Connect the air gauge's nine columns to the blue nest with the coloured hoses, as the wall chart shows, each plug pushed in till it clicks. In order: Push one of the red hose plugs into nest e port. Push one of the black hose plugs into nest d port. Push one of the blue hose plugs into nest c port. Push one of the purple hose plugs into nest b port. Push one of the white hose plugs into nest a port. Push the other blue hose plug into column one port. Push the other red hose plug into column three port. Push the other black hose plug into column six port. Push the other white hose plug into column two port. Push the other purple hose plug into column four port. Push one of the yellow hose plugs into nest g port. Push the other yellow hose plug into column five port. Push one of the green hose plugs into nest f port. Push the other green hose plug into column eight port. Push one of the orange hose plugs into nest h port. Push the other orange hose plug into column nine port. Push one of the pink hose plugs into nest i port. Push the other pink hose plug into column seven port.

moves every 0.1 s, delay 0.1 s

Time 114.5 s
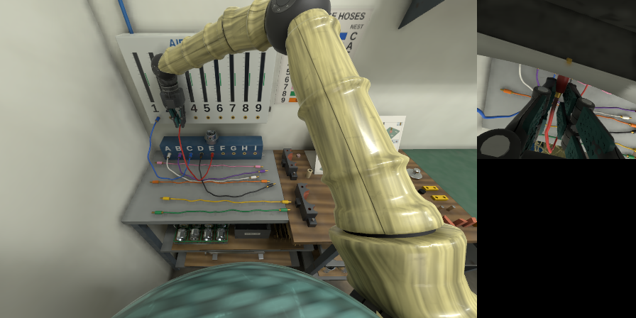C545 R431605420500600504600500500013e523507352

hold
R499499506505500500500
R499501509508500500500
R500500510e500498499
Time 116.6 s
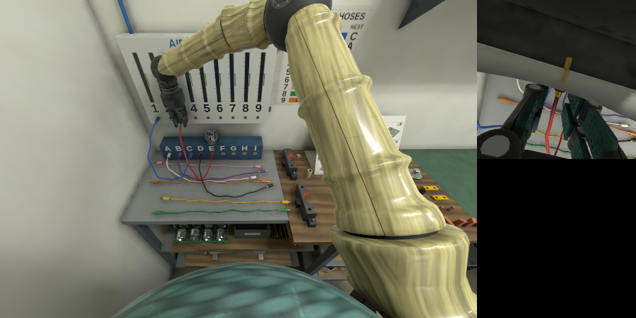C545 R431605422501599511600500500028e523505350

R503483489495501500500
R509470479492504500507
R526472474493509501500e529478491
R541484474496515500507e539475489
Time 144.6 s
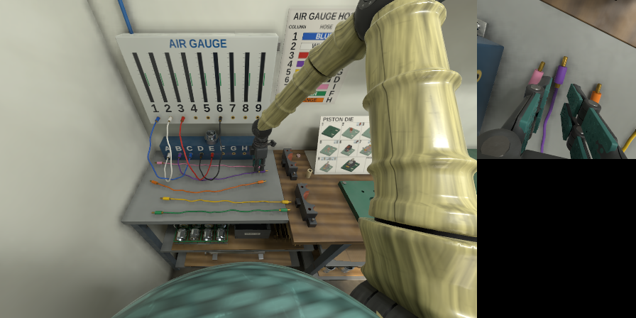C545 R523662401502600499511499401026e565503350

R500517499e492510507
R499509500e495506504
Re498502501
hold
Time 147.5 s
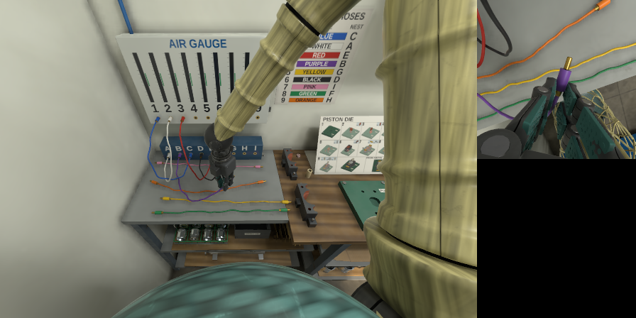C545 R481631353503600503581499441013e547476329

R455470503500485500500
R455470503500485500500e495504504
R456470505500485501500e495505506
R458470509500485501500e493506506
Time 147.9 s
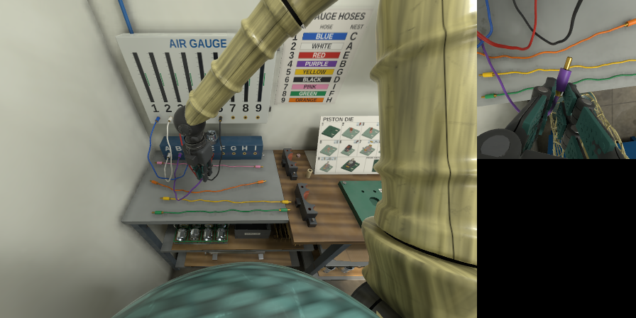C545 R462618355503600504592499461013e545476330

R460470515500485500500e494508509
R464471523501486500500e495512512
R473474535501487501500e499514514
R484479544501489501500e503516516
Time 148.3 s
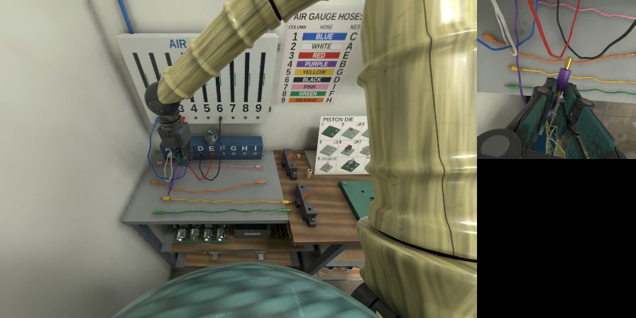C545 R446605363502600505598499482013e542480333

R494484549501491501500e506517517
R501489552501493500500e507518516
R504492552501495500500e506518516
R506493552501496500500e504518515
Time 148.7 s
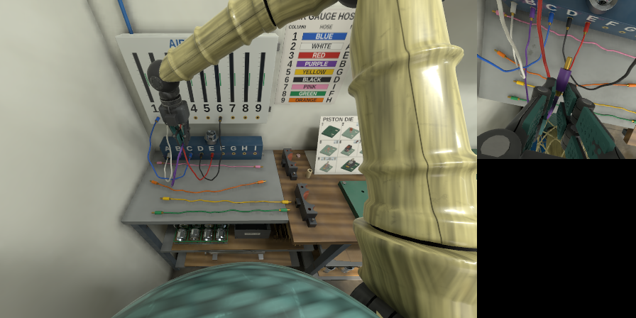C545 R444599384501600505600500494013e544487340

R505499549501496500500e501518515
R504506544501497500500e498520515
R502512539e494520514
R501516532e493519513
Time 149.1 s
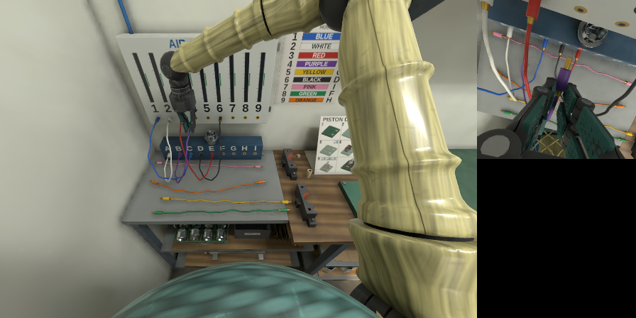C545 R446600404500600505600500499013e545496347

R500515523
R499511515
R499505507
R500501502
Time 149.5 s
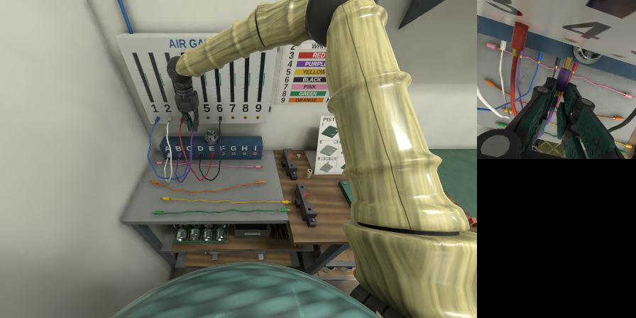C545 R447605414500600506600500499013e542503352

hold
hold
R498499503
R497498507
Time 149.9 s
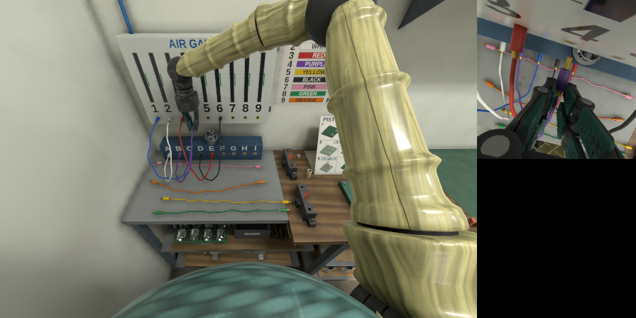C545 R447605414500600506600500499013e542503352

R497498508
R498500507
R499502506
R500503506
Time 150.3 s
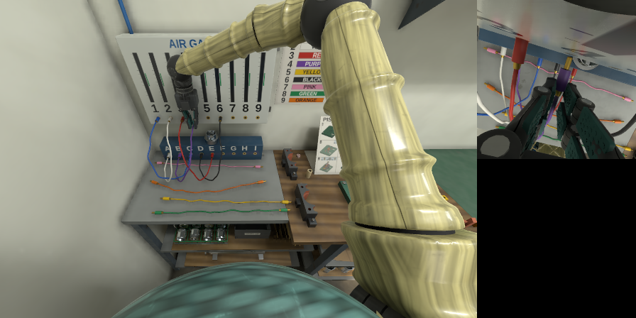C545 R446605417500600506600500499013e541504353

R500502506
R500500506
hold
hold
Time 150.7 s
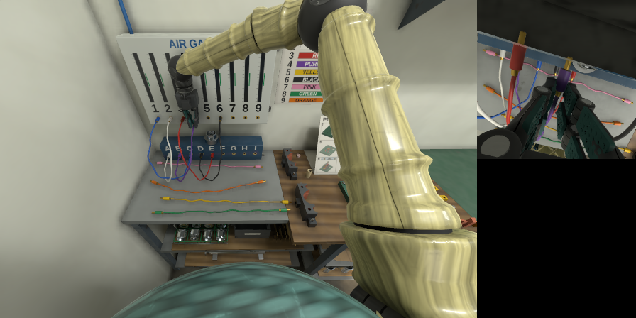C545 R446606419500600506600500499013e540506354

hold
R500499507503499500500
R500498511505499500500e500500500
R500498514
R500499514
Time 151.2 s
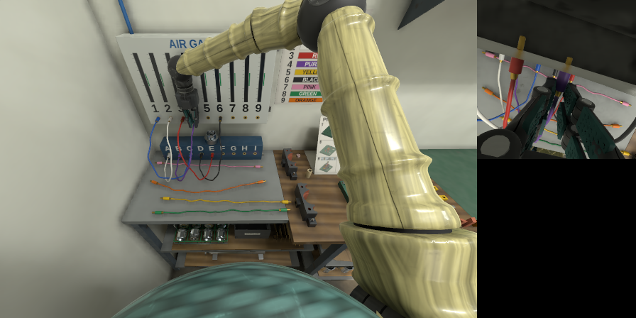C545 R446605421501600508600499500014e539506354

R500499514
hold
R500500505503500501500
R500500503
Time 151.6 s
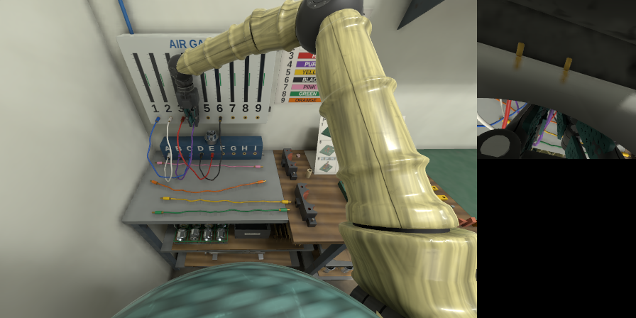C545 R446605423501600508600499500013e539507355

hold
R500499503
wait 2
R500499500
R500499498501500500514
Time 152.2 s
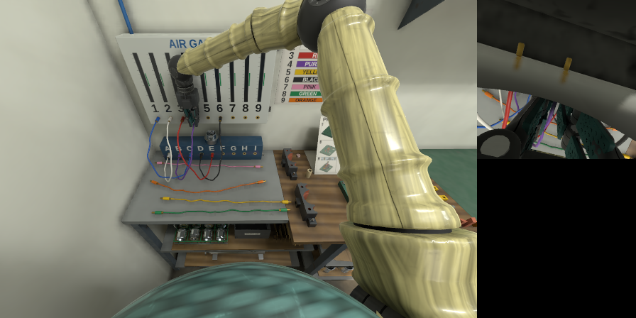C545 R446605422500600510600500500013e540506354

hold
hold
hold
hold
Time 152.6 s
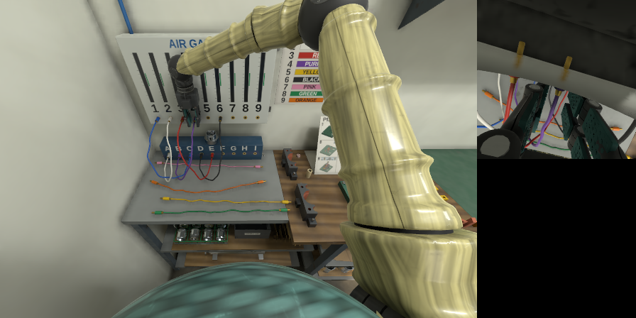C545 R446605422500599510600500500028e540505353

hold
R503484489496502500500
R508470477493504500505e514487493
R519472473494510500500e523482489
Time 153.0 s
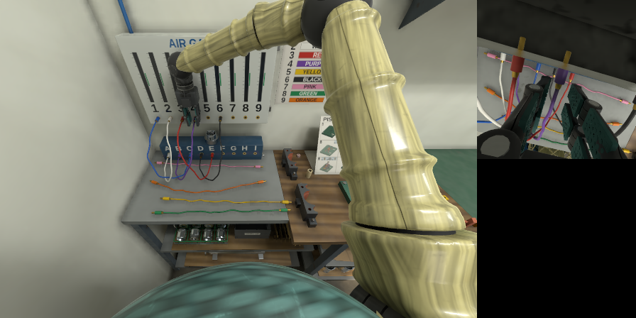C545 R447601418500600507600500498028e541504352

R530485473496515500509
R536494476497518500500
R537498477498519500505
R536499477499519500500e529480483
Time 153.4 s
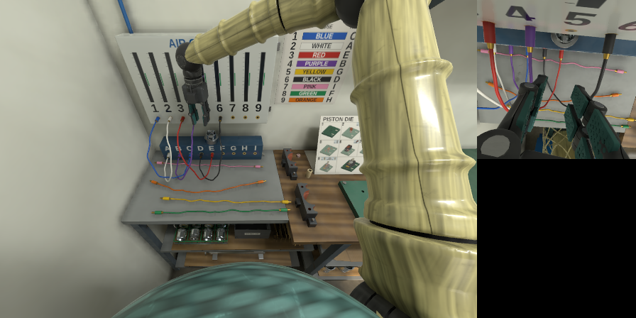C545 R459595408500600502597500476040e552495346

R536499477500519500503e529481483
R537500477499519500500e528482481
R537500477499519500504e526483480
R537502478499519499500e525483479
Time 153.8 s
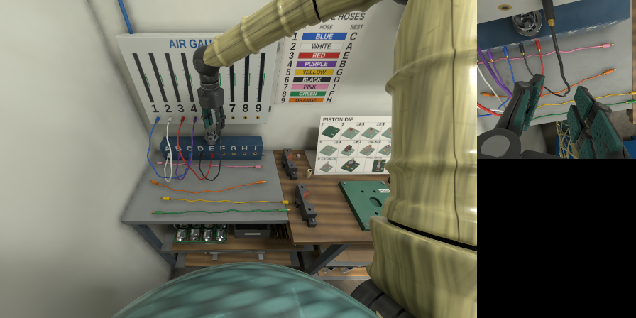C545 R475595398500600501586500449048e564486338

R537503477499519499503e523483479
R538506476499518500500e524485478
R540510476499518500500e524486478
R541515475500519500500e522489479
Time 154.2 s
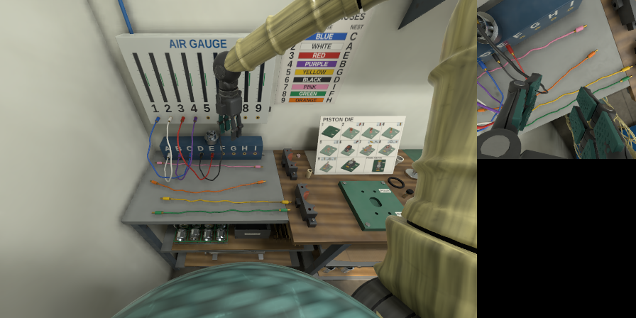C545 R491597388500600501569500428052e575479329

R541519474500519500500e520490480
R541523475499517500500e518492483
R540527476499516499503e514494486
R539531476499516499500e511495488
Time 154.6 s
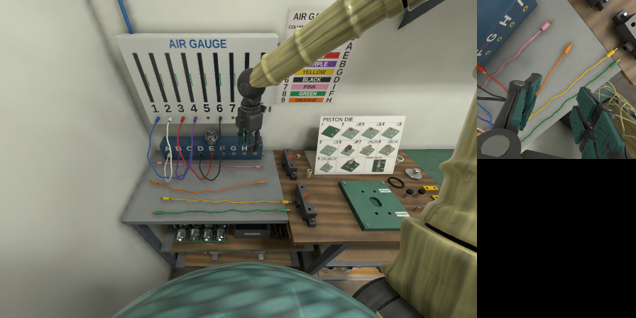C545 R509606377500600500547500412052e584475320

R538531476500515500500e509496490
R539531476500515500500e506495491
R539531476500515499500e502496493
R538532476500514499500
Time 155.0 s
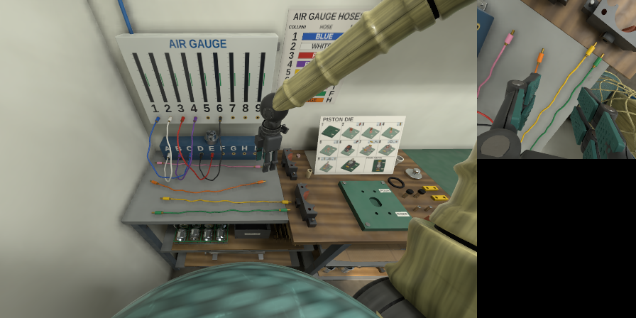C545 R526620366500600500525500403055e588473315

R536532477500514500500
R533536479500513500500
R528540483500511499500e480505518
R519545489499507499500e470512530
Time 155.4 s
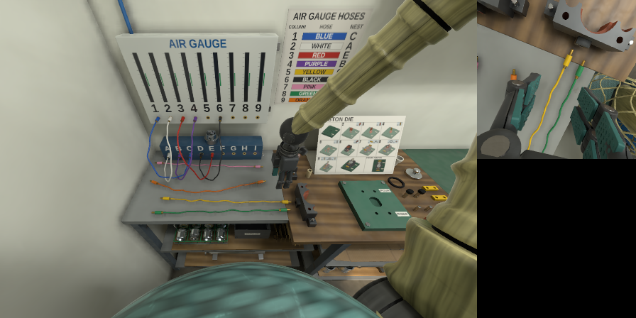C545 R541635356500600500506500400055e586472315

R510545494499504500500e460517535
R503535497e462515529
R500521499e473510518
R500508499e486504508
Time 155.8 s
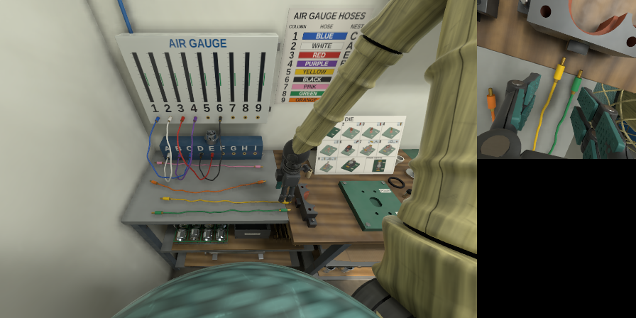C545 R545652353500600499500499400055e573478328

R500502499501500500500e495501502
R500500500
hold
hold
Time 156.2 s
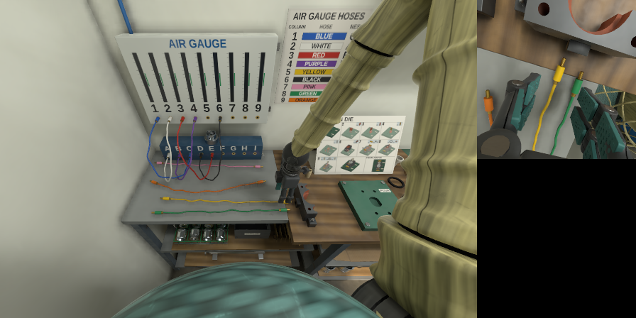C545 R545653354500600500500500400055e569479330

hold
R499511500500501500482
R499523501500502500470
R498527502500502500500e458517522
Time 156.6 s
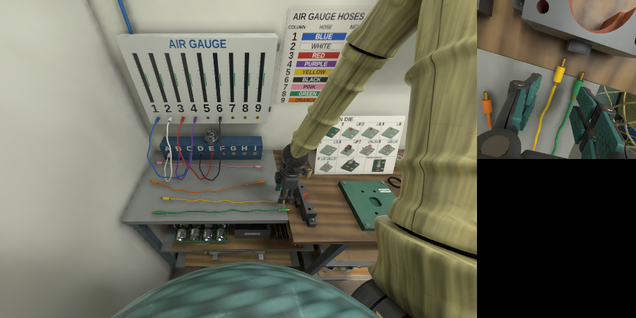C545 R544657354500600500499500400043e566480332

R499524501500502500492e460517519
R500520499
R501517500
R500510501
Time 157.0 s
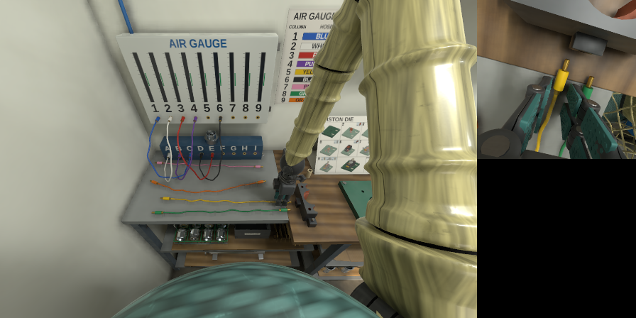C545 R545666354500600499497499400024e552488341

hold
R500499499
R500499499500500500476
hold
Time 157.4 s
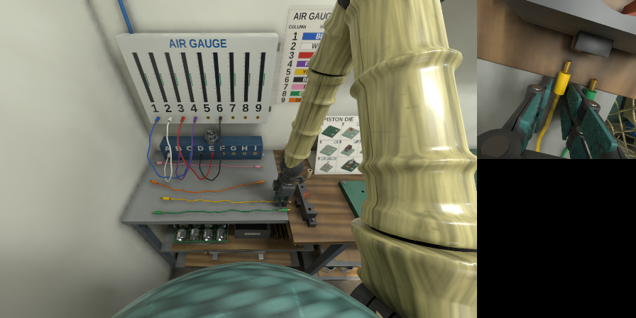C545 R545668354500600500497500400024e549490343

hold
hold
hold
hold
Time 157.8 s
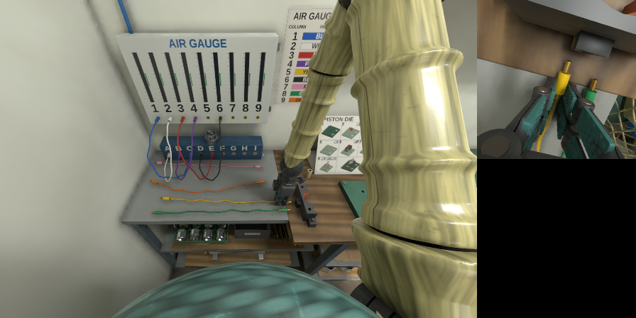C545 R545668354500600499497499400013e549490343

hold
R494485499500497500500
R488471500500492500500
R482471503501487499500
R477480506501484500500e518489489
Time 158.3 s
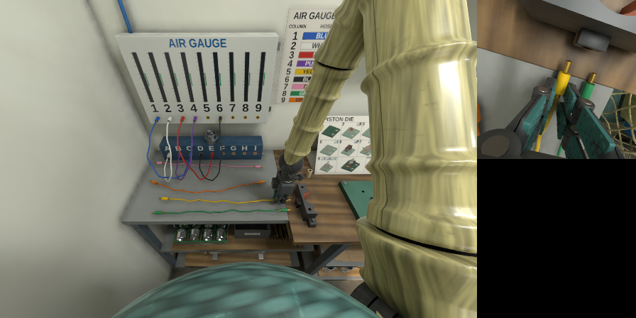C545 R542662354500600500503500400013e553485338

R475485513500482500500e524496495
R478486518500482500500e528500497
R480486519501482501500e528503498
R480486519502482502500e526504499
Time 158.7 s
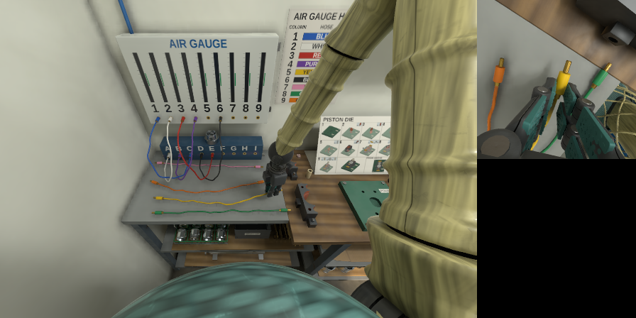C545 R533655359501600500528500404013e561482334

R479488521502482501500e524507503
R479491521501482501500e521510506
R480493521501482501500e517512507
R480494521501482501500e515514509
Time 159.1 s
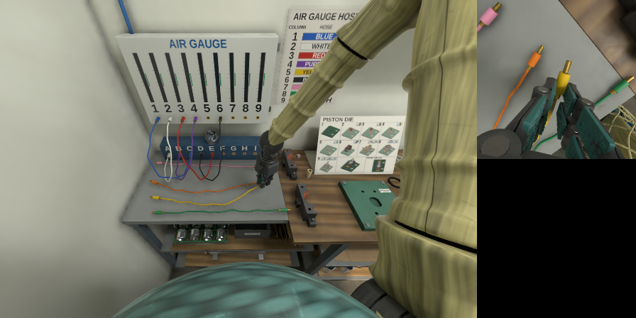C545 R524650368499600502552503415013e571485336

R479496520501482501500e513516511
R479498521501482501500e510517512
R480500521501482501500e508519513
R480501521501482501500e506520513
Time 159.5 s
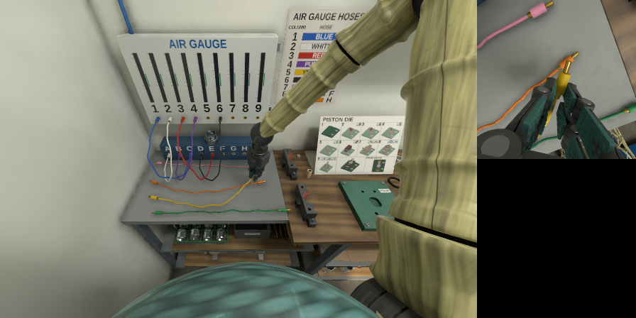C545 R516648378497600503573504432013e577492340

R480502520501482501500e504520514
R479502520500482501500e502520514
R479501520500482500500e501521514
R480500520501482500500
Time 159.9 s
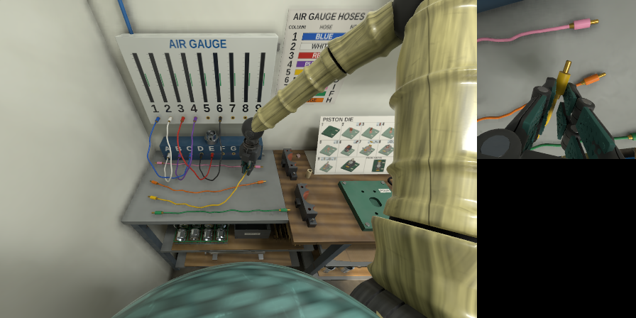C545 R507649387496600502589505455013e578500346

R480498521501482501500
R480498521500482501500
R480500522500482501500
R480503524501483501500e495522514
